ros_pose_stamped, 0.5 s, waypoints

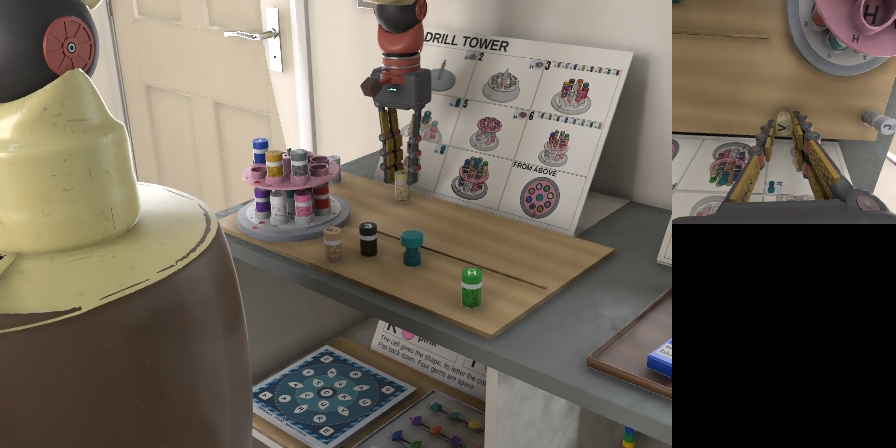R 722 141 62, 0 0 -100, -10 99 0, 25. Base. Camera -297 -745 550, 64 66 -40, 71 -71 -5
pose: {position: {x: 0.7223, y: 0.1413, z: 0.0622}, orientation: {x: 0.051, y: -0.999, z: 0.001, w: 0.002}}
gripper: {position: 0.0249}
base: {forward: 0.0000, left: 0.0000, turn_left: 0.000}

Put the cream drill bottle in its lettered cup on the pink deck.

pose: {position: {x: 0.5826, y: 0.1780, z: 0.2002}, orientation: {x: 0.051, y: -0.999, z: 0.001, w: 0.003}}
gripper: {position: 0.0167}
